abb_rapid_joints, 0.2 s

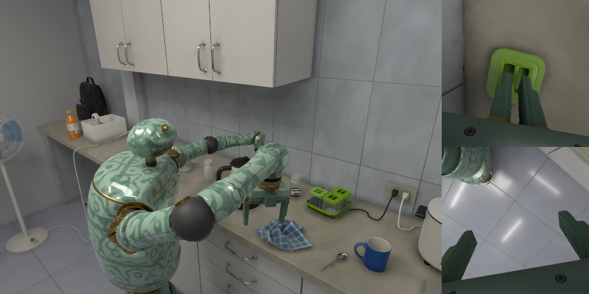R joints 139 37 -107 94 -94 119 -86, 467 -182 285, -8 5 -100, 98 17 -7, 100. L joints 87 62 -74 43 -116 88 -97, 563 632 43, 27 -1 -96, -73 -65 -20, 10. Torso joints 280. Base. Camera 388 -925 818, -5 93 -37, 100 4 -3
T_ROB_R: MoveAbsJ [138.6,37.0,-106.8,93.7,-94.2,118.6,-85.7], vmax, fine, tool0;
T_ROB_R: g_MoveTo 99.8;
T_ROB_L: MoveAbsJ [86.6,62.4,-74.4,42.5,-116.5,87.8,-96.9], vmax, fine, tool0;
T_ROB_L: g_MoveTo 9.5;
Set_torso [279.9];
Set_base [0.0,0.0,0.0];

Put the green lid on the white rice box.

T_ROB_L: MoveAbsJ [85.0,61.0,-73.8,39.8,-115.2,85.9,-97.7], vmax, fine, tool0;
T_ROB_L: g_MoveTo 9.8;
